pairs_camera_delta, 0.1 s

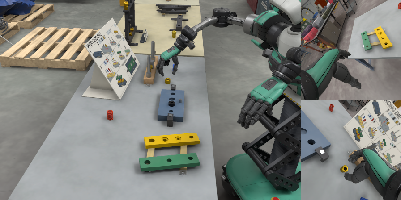R 90 -140 1652, 0 86 51, -98 11 -17, 43, tips 15 18 124, 23 76 126, 6 76 126, -10 40 66, -21 39 59. L 335 52 1030, -1 86 51, 90 -22 38, 96, tips 15 12 123, 21 -106 124, 4 -106 125, -13 -107 122, -28 -104 102. Base. Camera 782, 0 -86 -51

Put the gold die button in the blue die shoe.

R: position x=+0 y=+8 z=+5 rotation rx=+0.0 ry=+0.2 rz=+0.1 grip=+1 thumb thumb_x=+0 thumb_y=+0 thumb_z=+0 index index_x=+0 index_y=+0 index_z=+0 middle middle_x=+0 middle_y=+0 middle_z=+0 ring ring_x=+0 ring_y=+0 ring_z=+0 little little_x=+0 little_y=+0 little_z=+0 | L: position x=+0 y=+0 z=+0 rotation rx=-0.1 ry=+0.0 rz=+0.0 | base forward=+0 left=+0 turn_left=+0.0
